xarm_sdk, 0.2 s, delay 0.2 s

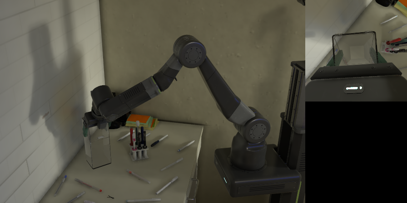R 696 -112 210, 18 -45 -87, -92 -39 0, 88. Base. Camera 630 1256 977, -12 -90 -43, -99 13 -1
arm.set_servo_cartesian([696.0, -111.9, 210.0, 179.7, -29.0, -67.1])
arm.set_gripper_position(680)
base.move(0.0, 0.0, 0.0)

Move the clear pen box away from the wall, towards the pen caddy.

arm.set_servo_cartesian([659.3, -64.1, 192.8, 179.8, -28.7, -92.2])
arm.set_gripper_position(633)
base.move(0.0, 0.2, 0.0)
